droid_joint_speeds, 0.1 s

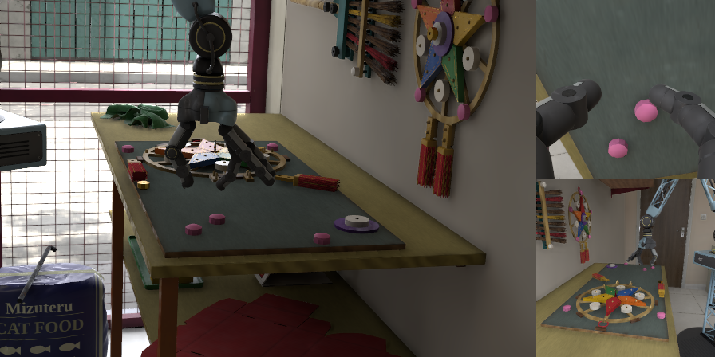R joints 39 19 0 133 1 28 6, 420 -287 83, 1 1 -100, 70 -71 0, 43, tips 0 -35 176, 30 125 157, 0 32 178, -30 125 157. Torso joints 468. Base. Camera -670 -1577 517, 68 69 -25, 72 -69 5

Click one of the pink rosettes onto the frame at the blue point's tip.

[0.69, -0.01, 0.18, 0.03, -0.11, -0.04, -0.31, 0.72, 0.000, 0.000, 0.000, 0.000, 0.000, 0.000, 0.000, 0.000, 0.000, 0.000, 0.000, 0.000, 0.001, 0.000, 0.000, 0.00]
